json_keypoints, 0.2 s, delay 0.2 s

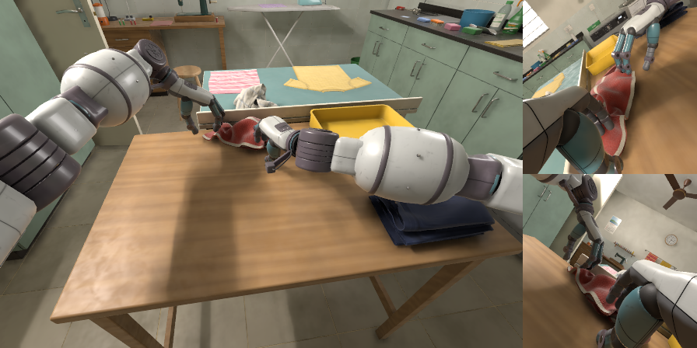R 842 -126 38, 51 13 -85, 83 21 52, 50, tips 22 23 153, 30 94 155, 6 94 155. L 984 52 44, 1 -5 -100, -5 100 -5, 48, tips 21 -24 153, 30 -92 154, 6 -92 154. Base. Head -10 42. Camera 258 -14 463, 73 -13 -67, -17 -99 0
{"right": {"points": [780.9, -141.6, 140.4, 812.6, -133.5, 19.8, 870.6, -118.9, 56.3], "thumb": [21.6, 23.3, 153.1], "index": [29.7, 93.7, 154.6], "middle": [5.7, 93.8, 154.6]}, "left": {"points": [982.6, 58.6, 164.0, 982.0, 86.5, 42.4, 985.2, 18.3, 46.0], "thumb": [21.2, -23.5, 153.4], "index": [30.0, -92.3, 154.4], "middle": [5.8, -92.3, 154.5]}, "base": [0.0, 0.0, 0.000], "head": [-0.173, 0.731]}

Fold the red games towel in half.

{"right": {"points": [804.2, -135.4, 137.7, 836.5, -127.6, 17.0, 895.0, -112.8, 54.6], "thumb": [21.6, 21.7, 153.0], "index": [29.6, 93.6, 154.6]}, "left": {"points": [983.5, 58.6, 152.4, 982.9, 86.7, 30.8, 986.1, 18.3, 34.3], "thumb": [21.2, -23.4, 153.4], "index": [30.0, -91.6, 154.4], "middle": [5.7, -92.9, 154.5]}, "base": [-0.1, -0.2, 0.000], "head": [-0.174, 0.731]}
